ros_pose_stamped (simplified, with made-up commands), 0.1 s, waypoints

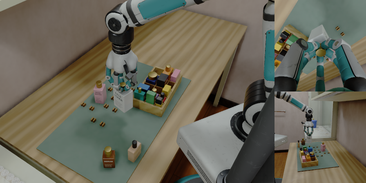R 390 306 965, -1 1 -100, 90 44 -1, 17, tips 0 -15 146, 16 -5 146, 10 14 145, -10 14 146, -15 -5 146. Base. Camera -215 538 1545, 66 -31 -69, -42 -91 1
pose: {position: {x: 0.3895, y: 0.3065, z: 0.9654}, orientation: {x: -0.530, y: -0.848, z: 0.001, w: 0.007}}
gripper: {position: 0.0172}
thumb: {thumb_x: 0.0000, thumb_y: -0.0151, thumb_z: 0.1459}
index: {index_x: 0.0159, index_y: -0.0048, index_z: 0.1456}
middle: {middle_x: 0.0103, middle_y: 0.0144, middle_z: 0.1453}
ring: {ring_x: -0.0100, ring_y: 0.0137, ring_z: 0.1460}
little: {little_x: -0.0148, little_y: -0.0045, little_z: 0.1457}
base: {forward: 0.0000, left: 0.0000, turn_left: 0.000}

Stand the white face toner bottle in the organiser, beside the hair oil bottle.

pose: {position: {x: 0.4061, y: 0.2850, z: 0.9804}, orientation: {x: -0.575, y: -0.818, z: 0.004, w: 0.009}}
gripper: {position: 0.0033}
thumb: {thumb_x: 0.0000, thumb_y: 0.0090, thumb_z: 0.1294}
index: {index_x: -0.0154, index_y: 0.0056, index_z: 0.1201}
middle: {middle_x: -0.0086, middle_y: -0.0126, middle_z: 0.1214}
ring: {ring_x: 0.0098, ring_y: -0.0141, ring_z: 0.1202}
little: {little_x: 0.0168, little_y: 0.0060, little_z: 0.1200}
